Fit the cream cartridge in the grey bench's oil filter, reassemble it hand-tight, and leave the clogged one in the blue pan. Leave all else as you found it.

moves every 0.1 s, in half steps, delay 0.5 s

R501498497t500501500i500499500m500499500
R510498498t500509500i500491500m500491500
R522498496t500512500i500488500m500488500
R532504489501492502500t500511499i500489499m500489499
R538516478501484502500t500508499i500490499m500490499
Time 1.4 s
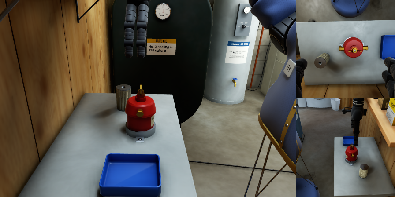C525 R493534417500600500491500400152t500408677i515590678m485590678e545430513

R529526462501476502500t500507500i500489500m500489500
R510534451501466502500t500506500i500488500m500488500e474502464
R496542444501460502500t500506500i500488500m500488500
R492550435502454504500t500507500i500488500m500488500
R493550437502454504500t500508500i500495500m500495500
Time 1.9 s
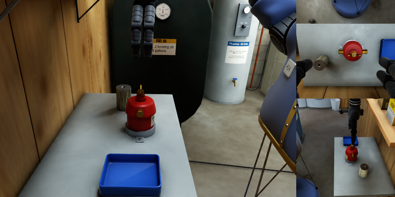C525 R499536415499600500497500400131t500422676i515576678m485576678e545430513

R493544443500458504500t500508500i500495500m500495500e468512455
R497532460498468505500t500509500i500497500m500497500e478510471
R499518474497480504500t500499500i500499500m500499500e484508485
R500508485498490501500t500505500i500493500m500493500
Rt500502500i500499500m500498500
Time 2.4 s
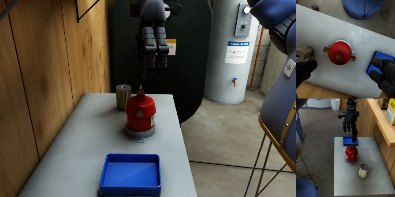C525 R498548400497600502535503406104t500432677i515559678m485559678e535431498

Rt500505500i500499500m500499500
Rt500506500i500497500m500497500
Rt500514500i500490500m500490500
Rt500502500i500499500m500499500
Rt500497500i500504500m500504500
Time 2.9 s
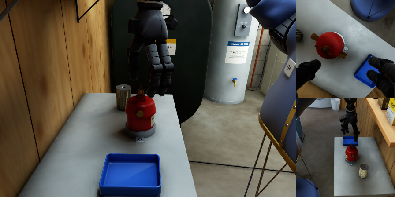C525 R497554393495600500551503414091t500440677i515554678m485554678e532432493

R503496496
hold
hold
hold
R501514497
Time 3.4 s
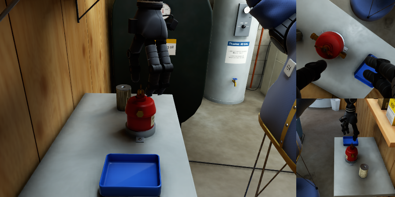C525 R497553393495600500550502414082t500446677i515551678m485551678e532432493

R499530498
R497546499
R497550499
R502532495
R508508489
R514494487e503494492
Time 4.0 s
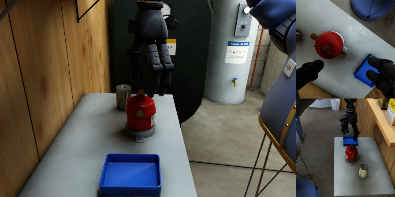C525 R497555393495600500550502414089t500443677i515555678m485555678e530434493

R517494485
R520496486
R524500489
R539500499
R552498513t500503500
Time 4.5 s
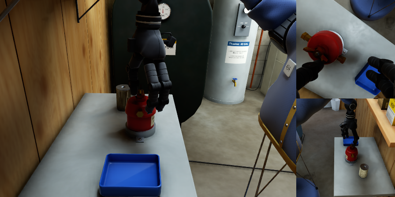C525 R497564392495600500550502414089t500443677i515555678m485555678e526437491

R542496538500500500500e520496543
R523496558
R483496559
R450498543
R448500511t500497500
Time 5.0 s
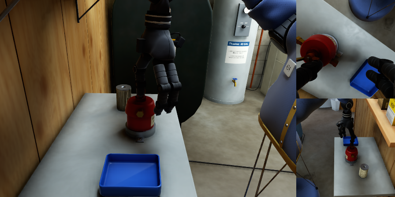C525 R504564391495600500551503414090t500442677i515555678m485555678e527436492

R465498486t500496500e490502483
R483498483
Rt500497499
R502498499
hold
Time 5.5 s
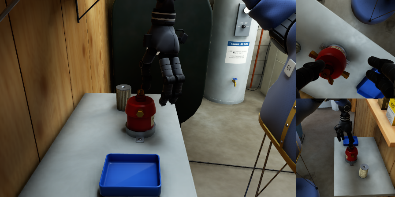C525 R502563403495600499551502414086t500446677i515555678m485555678e530438502

R501498497
R497498493t500501501
R490498489
R484498470
R482498451t500501500
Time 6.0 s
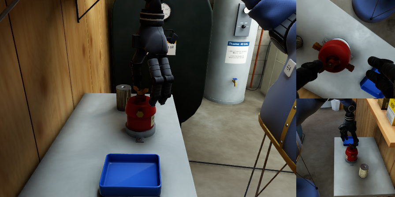C525 R499563401495600500551502414090t500442676i515555678m485555678e530438500

R506498442t500502500e484498452
R537498447t500503500e495492460
R559496475
R564496505t500504500
R550496536t500504500
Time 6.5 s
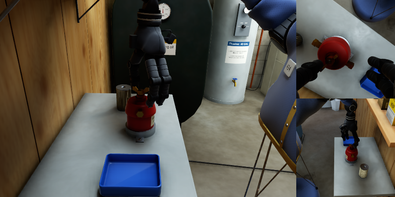C525 R496563397495600500551502414091t500441677i515555678m485555678e526438494

R529498553
R497498559e518506558
R468498550t500498500e512508545
R447498525t500497500e499510521
R439500497t500495500e488510493
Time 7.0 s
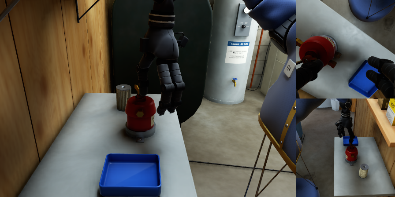C525 R507563391494600500551503414088t500444677i515555678m485555678e528436493

R449498466t500495500
R468498446t500496500
R500496438t500498500
R528496443
R552496465t500502500e500490476
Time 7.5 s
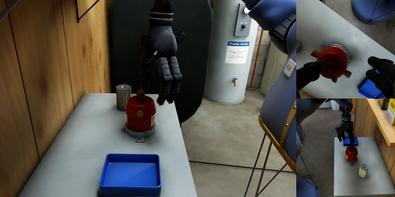C525 R501563403495600499551502414086t500447677i515555678m485555678e530438501

R564498490t500504500e509490500
R558496521
R543498544t500504500
R511498557t500502500
R481498558
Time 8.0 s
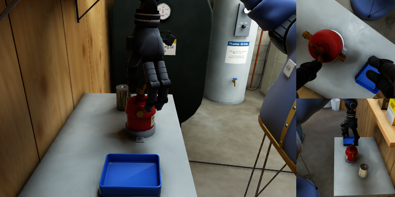C525 R498563390495600500551503414093t500439677i515555678m485555678e526437489

R457498540t500499500e507510534
R442498514t500497500e496508506
R442498481t500496500e482506475
R455498455t500496500e474504455
R485498439t500497500e477500447
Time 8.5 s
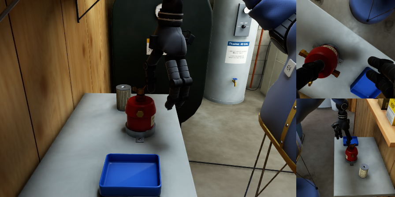C525 R508563399494600500551503414086t500446677i515555678m485555678e530437501

R515498438e485498450
R542496454
R561496476t500503500
R562496509
R552498535t500504500
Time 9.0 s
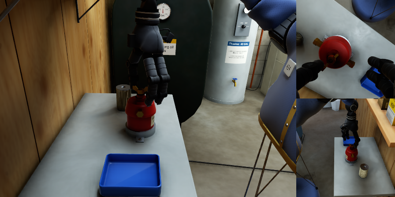C525 R495563397496600500551502414091t500441676i515555678m485555678e526438494

R525498554t500503500e520502557
R497498559e520504557
R467498548
R446498527t500497500
R440498495
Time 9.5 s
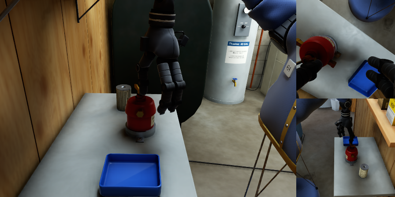C525 R507562392494600500551503414090t500443676i515555678m485555678e528437494

R446498465t500496500
R472498445e479498446
R501498436e485494443
R531496444e489494459
R553496462t500502501e497494479
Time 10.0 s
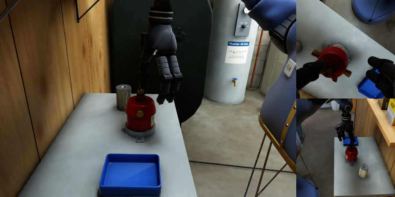C525 R500562403495600499551502414087t500446676i515555678m485555678e529439502

R564498495
R559498523t500502500
R535496547
R509498558e519506560
R481498553e516508552
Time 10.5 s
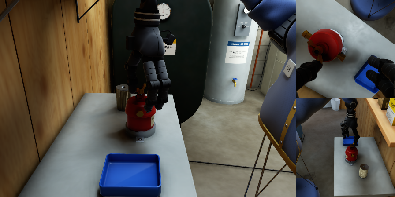C525 R499562390495600500551503414092t500440676i515555678m485555678e526437489

R457498540e506512537
R442498507e490512502
R438498476e479508470
R465498459
R494498463
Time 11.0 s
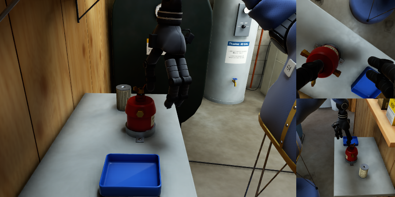C525 R508562400494600500551502414089t500443677i515555678m485555678e530437502

R500496491
R494496516
R495498518
hold
hold
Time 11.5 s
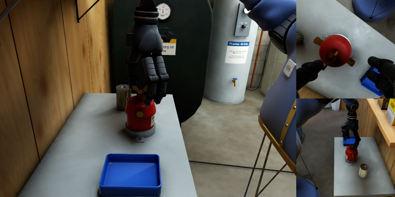C525 R495562398496600500551502414089t500443677i515555678m485555678e527439496

hold
R502498508501502502500t500504500i500496500m500496500
R502500519500504500500t500512500i500488500m500488500
R501502526500504500500t500512500i500488500m500488500
R502502528500504500500t500512500i500488500m500488500
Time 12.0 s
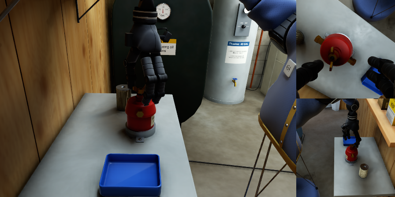C525 R494562400495600500551502414089t500443677i515555678m485555678e527439499

R503500525500504500500t500512500i500488500m500488500e510502526
R503500521500504500500t500512500i500488500m500488500
R502498510t500512500i500488500m500488500
R501498502t500512500i500488500m500488500
Rt500512500i500488500m500488500
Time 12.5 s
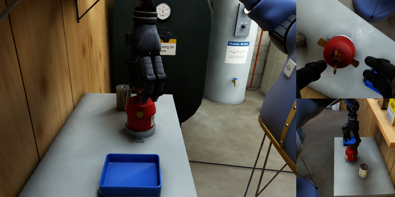C525 R494563404495600500549502413069t500454677i515545678m485545678e529440504

Rt500511500i500488500m500488500
Rt500503499i500498499m500498499
Rt500503500i500497500m500497500
Rt500502500
Rt500505499i500495499m500495499
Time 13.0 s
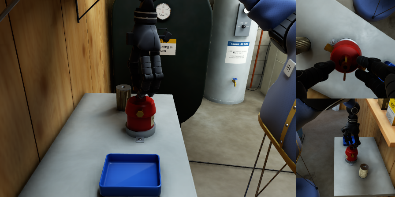C525 R495563408495600500547502412034t500471677i515528678m485528678e530440506

Rt500501500i500499500m500499500
Rt500503499i500498499m500498499
Rt500505498i500497499m500497499
Rt500506498i500496499m500496499
Rt500506498i500496499m500496499
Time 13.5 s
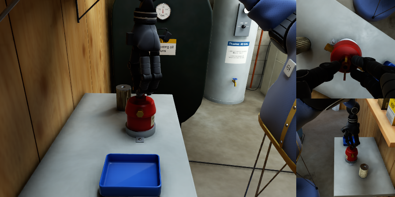C525 R495563408495600500547502412018t500480677i515520678m485520678e530440506

hold
Rt500506498i500498499m500498499
Rt500506498i500498500m500498500
hold
Ri500499500m500499500
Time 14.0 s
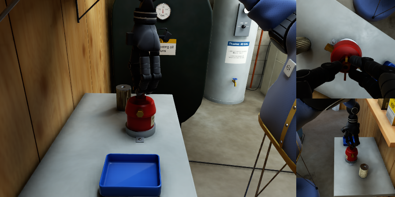C525 R494563408495600500547502412011t500482676i515516677m485516677e530440506

Rt500506498i500499500m500499500
Rt500507498
hold
Ri500499500m500499500
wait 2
R503488496
R505476496
R506462493500496500500t500507498i500497499m500497499
R507454490500490500500t500506498i500496498m500496498
R511468482500478500500i500495498m500495498
R518486472500464500500e506486484
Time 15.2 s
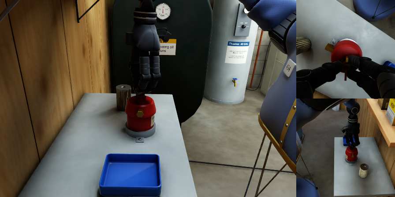C525 R494563408495600500547502412007t500483676i515513677m485513677e531440506

R524500462500448500500e500488476
R530506455500438500500e494494474
R534514451500432500500e488498470
R535518453500432500500e486502469
R533524453500432500500e481506469
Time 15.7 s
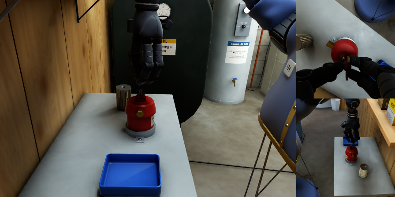C525 R496555406495600499557502418006t500485676i515514677m485514677e534435505

R532530454500434500500e478508468
R527534459498446501500e478512471
R521538468498458501500e476516476
R515554480499470498500e467526478
R511572486499480498500e459538477
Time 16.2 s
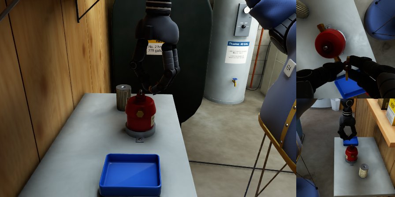C525 R504558394496600497594503466006t500485676i515514677m485514677e531434495

R509588487500484500500e451550475
R508592489499486503500e451554475
R507578492498492501500e458548480
R505558496500496500500t500504499i500496499m500496499
R502538499t500501500i500499500m500499500
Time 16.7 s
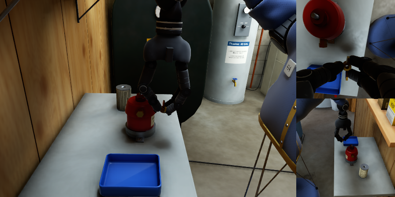C525 R510571385498600495600502507006t500485676i515514677m485514677e523439486

R502522499t500499500i500501500m500501500
R502508499t500498500i500502500m500502500
Rt500497500i500504500m500504500
Rt500496500i500505500m500505500
Rt500491500i500509500m500509500
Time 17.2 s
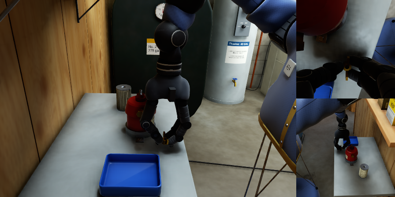C525 R511592383499600495599502517007t500485676i515514677m485514677e513450480

Rt500491500i500508500m500508500
Ri500506501m500506501
Rm500504501
R501494497t500494500i500506500m500506500
R501482497t500486500i500514500m500514500
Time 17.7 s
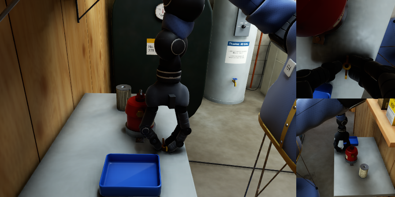C525 R511594383499600495599502516015t500480676i515519677m485518677e512450480

R502462499t500495500i500506500m500505500
R504432498t500491500i500510500m500510500e534462521
R503406496t500486500i500514500m500514500e548448526
R501394497t500478500i500522500m500523500e551444529
R499394498500504500500t500474500i500527500m500527500e551450529
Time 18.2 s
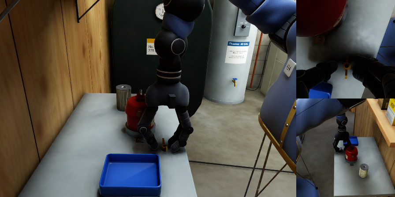C525 R511593383499600495599502516035t500470676i515528678m485528678e513450480

R497412504500512500500t500472500i500528500m500528500e542462529
R493430510499524498500t500476500i500525500m500525500e532476527
R488454517501540497500e519490526
R482472524501554497500t500492499e510500526
R479482530502566499500t500497500e505506531
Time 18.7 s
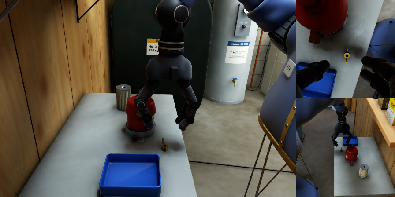C525 R511571383498600495599503516080t500448677i515550678m485550678e526436487

R476486533500574500500e504510533
R477492535500576500500e499512531
R478498537500576500500e497514530
R478502537500576500500e497516528
R477502535500578500500e497518526
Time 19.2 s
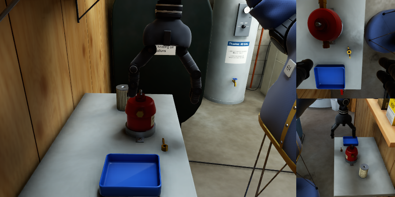C525 R507557389497600495598502480137t500420677i515579679m485579679e532433495

R475500536500576500500e497518526
R478502533500570500500e496516524
R482508528500560500500e493518519
R485520520500548500500e488522512
R491542513500530500500e477530507
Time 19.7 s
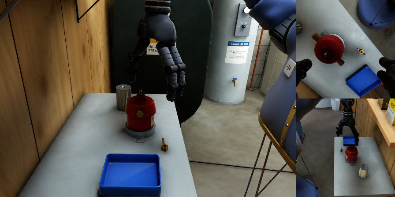C525 R501557399495600497559501419138t500418677i515579679m485579679e532437503

R496558506503516501500t500507500i500495500m500495500e470534501
R500562500t500513500i500489500m500489500e468536497
R502558499e471534498
R502538499t500507499i500489499m500490499e479524503
R504522498t500498500i500489500m500489500e488516503
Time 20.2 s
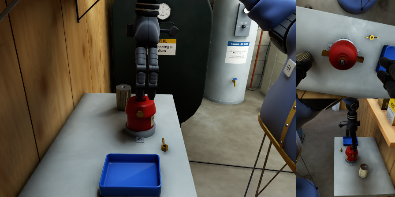C525 R495560407495600499505500400138t500418677i515579679m485579679e529442507

Rt500498501i500499500m500499500e494510505
R504504498500500500500t500506502i500496501m500496501
R502502499t500515503i500493502m500493502
Ri500491502m500491502
R501496497t500518501i500486501m500485501
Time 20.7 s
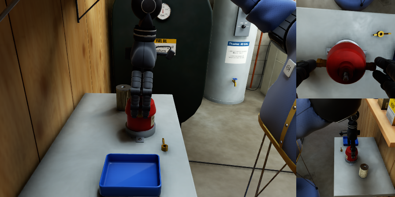C525 R494574408495600501501501400118t500428676i515569678m485568678e523449506

R501486497
R501466497
R503438496t500516500e529468506
R504416498e539458508
R504408500e542458514
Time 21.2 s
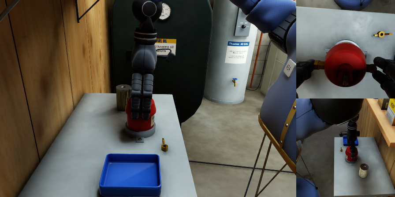C525 R495575408495600500501500400117t500428678i515567679m485569678e523449506

R505422511e540468519
R513448533e540482539
R523476560e540498561
R533498584e543512582
R537518593e542524591
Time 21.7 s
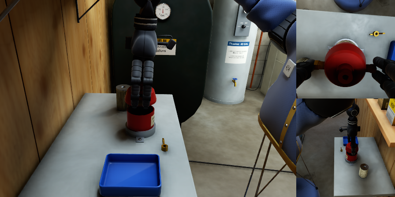C525 R495561408494600500501500400116t500428677i515566678m485568678e531441508

R538540590e534536586
R535564585e522548580
R529588572e505560568
R523600558e491564553
R519598542e480562538
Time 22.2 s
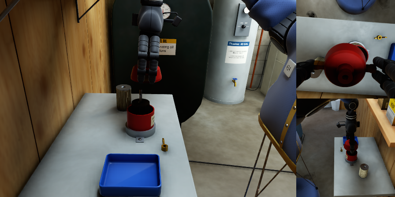C525 R500554424494600500501500400116t500428677i515566678m485568678e543441526

R515584526e476554524
R508568512e475544512
R504550503t500511501i500492500m500491500e478534506
R502532499t500503500i500498500m500498500e486524502
R501514497t500499500i500501500m500501500e494514505
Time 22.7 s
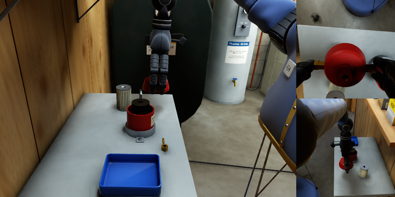C525 R508576444495600500501500400116t500428677i515566678m485567678e543456542

R504502498t500498500i500502500m500502500e500508504
R504498498t500497500i500503500m500503500e503504505
Rt500496500i500506500m500505500
Rt500492500i500511500m500510500
Rt500494500
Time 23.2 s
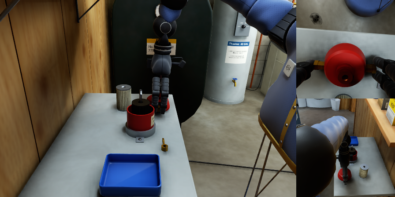C525 R509592447495600500501500400118t500427676i515567678m485568678e538463542

Rt500497500m500505500
hold
hold
R501488497
R501476497
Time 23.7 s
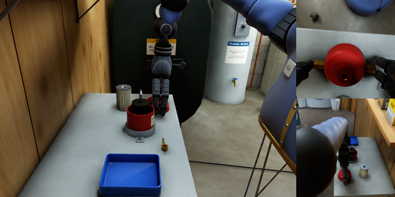C525 R510592447495600500501500400134t500420676i515576678m485576678e538463542

R502456499
R501436497t500502501m500499500
R500420491t500511501i500492500m500491500e537458503
R495410480500502500500t500513500i500489500m500488500e534450493
R489406461501506502500i500489500m500488500e521448475
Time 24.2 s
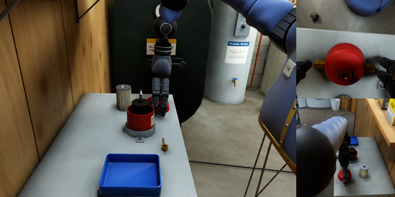C525 R510590447495600500501500400138t500418676i515579678m485579678e539462543

R482414442502508504500t500506500i500489500m500488500e504448456
R475426428501510506500t500504500i500489500m500488500e490452441
R473438418501510506500t500504500i500489500m500488500e481456432
R472460412501512506500t500507500i500489500m500488500e469466424
R469482406500512509500t500508500i500489500m500488500e457478417
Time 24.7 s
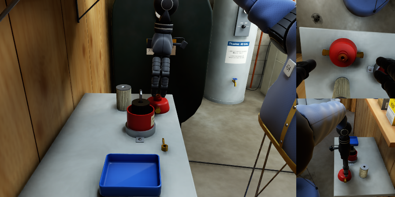C525 R508569443493600500499500400116t500430677i515569678m485568678e547450540

R470500412500512509500t500509500i500488500m500489500e453488418
R474514421500510509500t500509500i500490500m500495500e454498425
R482532442499508507500t500509500i500495500m500496500e456512443
R491554467500504504500t500509500i500497500
R496564486499502503500t500501500
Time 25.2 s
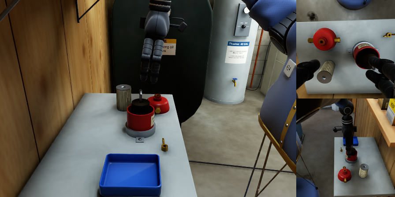C525 R500556421487599502488501401091t500438677i515553678m485551678e540438519

R500562496t500504499i500493499m500493499
R504548498t500507500i500492500m500492500e475528498
R504532498t500512500i500488500m500488500
R504516498t500512500i500488500m500489500
Rt500512500i500489500m500489500
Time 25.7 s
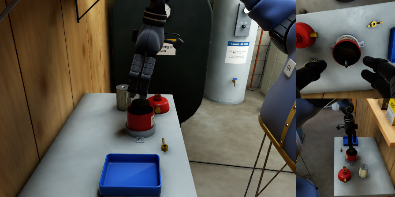C525 R495567408483599504481501402071t500450677i515544678m485544678e528441504

Rt500512500i500495500m500495500
Rt500503499i500498499m500498499
R501498497t500507498i500494498m500494498
R501490497t500511496i500489497m500489497
R501478497t500513496i500489497m500489497
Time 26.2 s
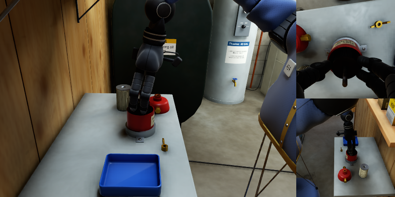C525 R495575408483598503482500402046t500462677i515530678m485531678e524446503

R501452497t500514496i500488497m500488497
R502424499e538464511
R502398499e552450513
R503380496t500513497e559448512
R502384495e554452508
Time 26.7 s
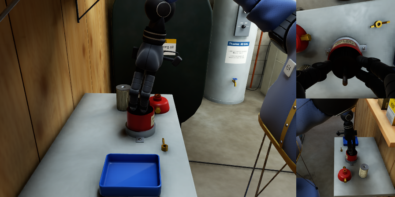C525 R495573408483598503482500402044t500464676i515530678m485531678e525445503

R502402495e543462502
R500436480502496499500e520474486
R498470457502492499500e497486466
R496504431502488499500e474498444
R498532410500484500500e457508427
